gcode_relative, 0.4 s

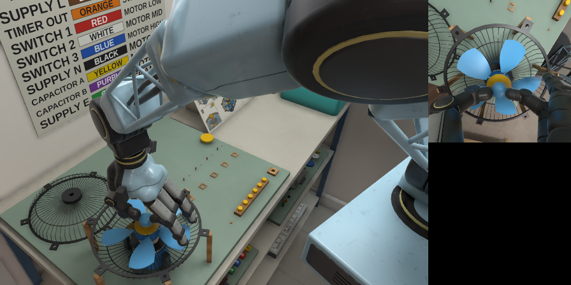R 460 405 163, -4 -3 -100, -79 -61 5, 21, tips 0 -24 157, 30 96 176, 0 21 159, -30 95 176. Base. Camera -1 584 763, 61 -49 -63, -61 -79 2

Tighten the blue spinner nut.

G91 G1 X0.0 Y0.3 Z1.2 A-0.1 B0.0 C-2.3 S6.5
M100 (thumb) 0.0 -1.7 1.0
M100 (index) 0.0 -1.8 0.7
M100 (middle) 0.0 2.9 1.7
